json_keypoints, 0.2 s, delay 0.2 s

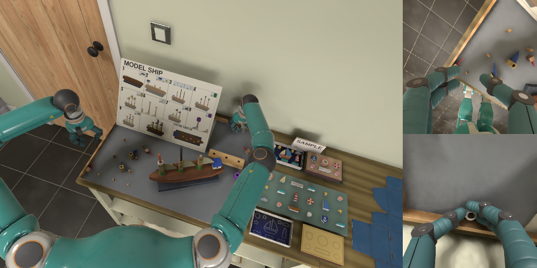R 684 -418 828, 13 0 -99, 3 100 1, 6, tips 0 -14 144, 12 2 144, -12 17 146. L 499 214 985, 0 0 -100, 24 -97 0, 29, tips 0 24 145, 12 -23 147, -12 -23 147. Base. Camera -24 -143 1839, 55 -8 -83, -2 -100 8
{"right": {"points": [668.4, -418.8, 947.0, 684.0, -431.6, 828.0, 684.8, -405.1, 828.2], "thumb": [0.0, -14.1, 144.2], "index": [11.5, 2.3, 143.9], "middle": [-11.5, 16.7, 146.3]}, "left": {"points": [498.1, 214.1, 1104.7, 504.5, 190.1, 984.7, 492.9, 238.2, 984.7], "thumb": [0.0, 23.9, 145.5], "index": [11.5, -22.6, 146.8], "middle": [-11.5, -22.8, 146.7]}, "base": [0.0, 0.0, 0.000]}

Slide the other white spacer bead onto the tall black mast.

{"right": {"points": [668.8, -419.5, 948.1, 684.5, -429.1, 829.1, 685.2, -409.1, 829.3], "thumb": [0.0, -13.0, 144.2], "index": [11.5, 5.9, 145.8], "middle": [-11.5, 9.9, 144.4]}, "left": {"points": [498.1, 214.0, 1104.7, 504.5, 189.9, 984.7, 492.8, 238.3, 984.6], "thumb": [0.0, 24.4, 145.5], "index": [11.5, -23.1, 146.8], "middle": [-11.5, -22.9, 146.6]}, "base": [0.0, -0.1, 0.000]}
